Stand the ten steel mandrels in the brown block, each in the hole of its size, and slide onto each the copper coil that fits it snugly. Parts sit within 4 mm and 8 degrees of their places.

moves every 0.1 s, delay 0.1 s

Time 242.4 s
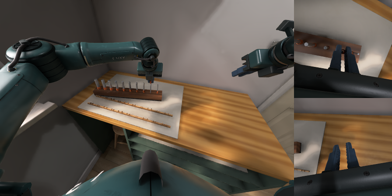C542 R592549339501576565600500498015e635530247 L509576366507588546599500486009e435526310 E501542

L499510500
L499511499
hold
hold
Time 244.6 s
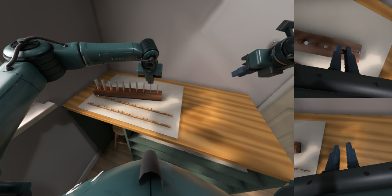C542 R592549339502576565600500498015e635530247 L508576365507588546599500486009e435525310 E501542

L502501500
L500505500
L500508501
L500509500
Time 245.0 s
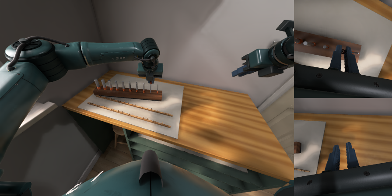C542 R592549339502576565600500498015e635530247 L509577365507588546599500486009e435526310 E501542

L500507500
hold
hold
hold
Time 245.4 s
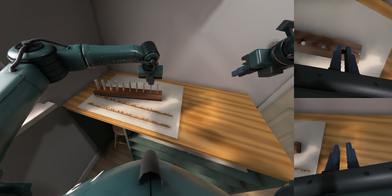C542 R592549339501576565600500498015e635530247 L509579366507588547599499486009e435527311 E501542

L500508500
L500514500
L500521500
L500525500
L500528500
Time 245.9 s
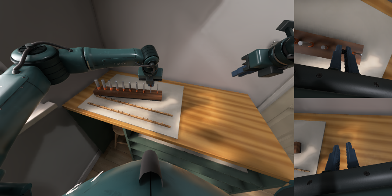C542 R592549339501576565600500498015e635530247 L509583366507588547599499486009e435529311 E501542

L499528499
L499524499
L499519500
L500512500
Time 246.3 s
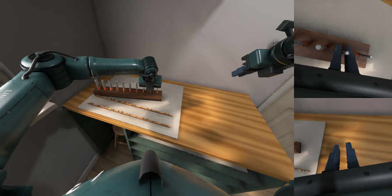C542 R592549339502576565600500498015e635530247 L509593366507588547599499486009e435534312 E501542

L500508500
L500506500
L500503500
hold
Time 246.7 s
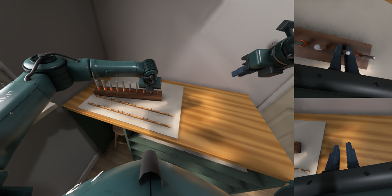C542 R592549339502576565600500498015e635530247 L509593366507588547599499486009e436534312 E501542

hold
hold
L500503500500500500513
hold
hold
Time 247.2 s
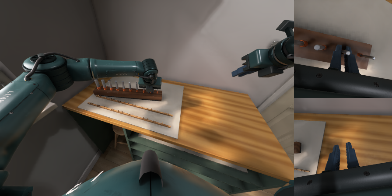C542 R592549339502576565600500498015e635530247 L509594366507588547599500486013e436534312 E501542

L500500500
L499495497
L498486493
L495475488501500500500
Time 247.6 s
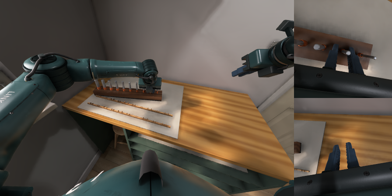C542 R592549339501576565600500498015e635530247 L509593365507588547599499486022e435533311 E501542

L491466482503500500500
L482464481507500499500
L469469484511500499500e460479486
L457478488515500498500
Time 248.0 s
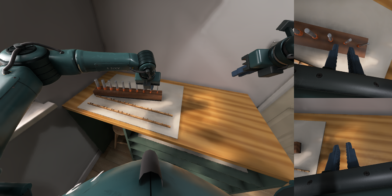C542 R592549339501576565600500498015e635530247 L503580358508585553599500486022e423525308 E501542

L449483490518499498500
L450487492519499498500
L457490493517500498500
L467493495514500499500
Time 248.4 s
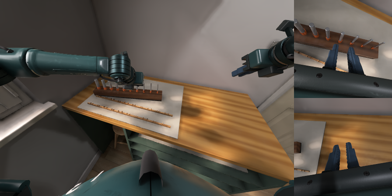C542 R592549339501576565600500498015e635530247 L485573355510571570599500487022e407524300 E501542

L477495497511500499500e478504484
L488497499507500499500
hold
hold
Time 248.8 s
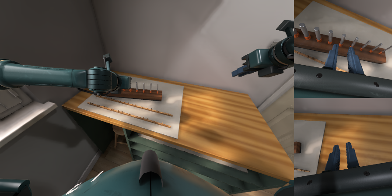C542 R592549339501576565600500498015e635530247 L475571353512557581599500486022e395526293 E501542

hold
L500500500
hold
hold
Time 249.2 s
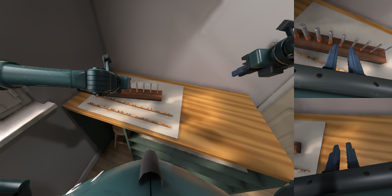C542 R592549339502576565600500498015e635530247 L475571353512558581599500486022e396526293 E501542

hold
hold
hold
hold
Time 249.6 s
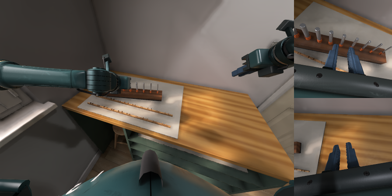C542 R592549339501576565600500498015e635530247 L475571353512558581599500486022e396526293 E501542

done
